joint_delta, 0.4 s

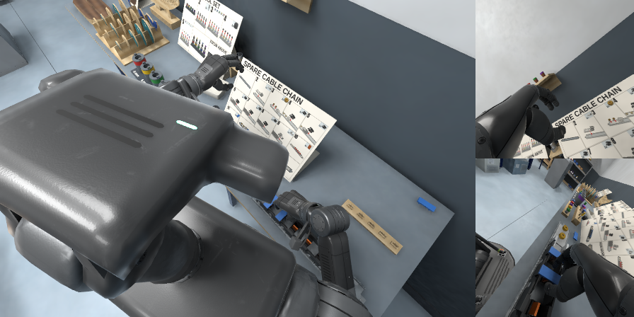R joints -8 28 -18 136 47 -84 -32, 240 -112 56, 0 0 -100, 32 95 0, 20, tips 15 22 124, 15 71 126, 6 43 72, -10 40 63, -22 40 57. L joints 27 57 -23 138 18 -54 50, 469 200 337, 68 -19 -71, -68 18 -71, 41, tips 15 -19 124, 24 -75 125, 6 -74 125, -10 -40 66, -22 -39 59. Torso joints 398. Base. Camera 14 -88 817, 39 26 -88, 49 -87 -3

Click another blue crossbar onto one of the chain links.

R526504573532509464599499t500499500i500500500m500500502r500500503l501500502 L500500500500500500500501t500500500m500499500r500500499l500500500 B500500500
